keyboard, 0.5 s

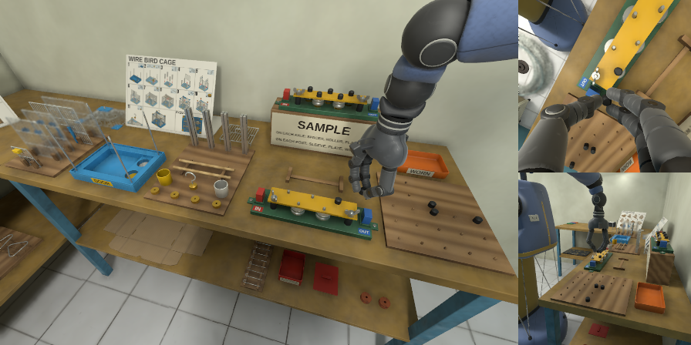R 270 430 419, 0 100 0, -25 0 97, 5, tips 0 -15 177, 15 12 178, -15 13 178. Camera 545, 0 67 74, 100 0 0

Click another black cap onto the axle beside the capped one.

> a85 f25 s13 x5
